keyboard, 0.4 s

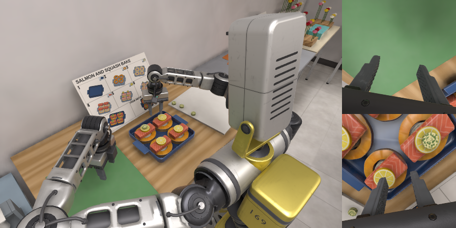R -57 644 757, 0 100 0, -97 0 -25, 38. L -211 633 429, 0 100 0, 18 0 98, 62. Base. Camera 755, 2 65 76, 100 -3 0

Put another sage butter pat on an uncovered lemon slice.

R> d59 r1 w69 z14
